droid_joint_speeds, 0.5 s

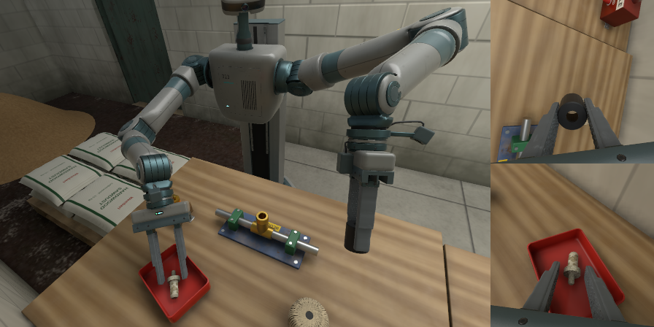R joints 76 5 -67 70 -129 65 26, 827 130 31, 55 40 -73, 59 -81 0, 43. L joints -36 123 37 99 -87 60 140, 681 498 177, 50 12 -86, 82 24 51, 42. Torso joints 570. Base. Camera 1000 439 584, -70 -36 -62, -40 91 -7

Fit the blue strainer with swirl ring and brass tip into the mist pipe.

[0.05, 0.00, 0.02, 0.01, 0.03, 0.05, 0.00, 0.66, 0.00, 0.00, 0.00, 0.00, 0.00, 0.00, 0.00, 0.74, 0.000, 0.000, 0.000, 0.000]
